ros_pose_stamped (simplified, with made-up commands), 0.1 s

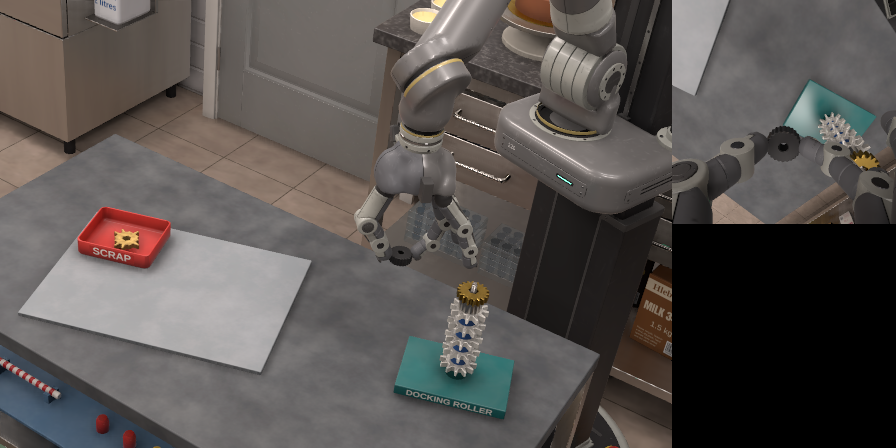R 585 134 227, 0 0 -100, -88 47 -1, 27, tips 0 -27 176, 30 96 176, 0 24 178, -30 95 176. Camera 1533 1015 1154, -56 -60 -57, -78 62 10
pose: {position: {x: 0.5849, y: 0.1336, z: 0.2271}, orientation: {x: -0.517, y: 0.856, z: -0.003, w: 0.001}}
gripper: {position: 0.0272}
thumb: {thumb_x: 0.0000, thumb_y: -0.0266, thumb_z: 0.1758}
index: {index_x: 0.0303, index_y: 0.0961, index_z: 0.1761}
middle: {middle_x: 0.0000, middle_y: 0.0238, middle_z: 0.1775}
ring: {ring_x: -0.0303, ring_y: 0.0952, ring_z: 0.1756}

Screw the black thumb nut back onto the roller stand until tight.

pose: {position: {x: 0.5638, y: 0.1642, z: 0.2339}, orientation: {x: -0.569, y: 0.822, z: -0.003, w: 0.001}}
gripper: {position: 0.0126}
thumb: {thumb_x: 0.0000, thumb_y: -0.0170, thumb_z: 0.1728}
index: {index_x: 0.0303, index_y: 0.0957, index_z: 0.1763}
middle: {middle_x: 0.0000, middle_y: 0.0102, middle_z: 0.1734}
ring: {ring_x: -0.0303, ring_y: 0.0952, ring_z: 0.1755}
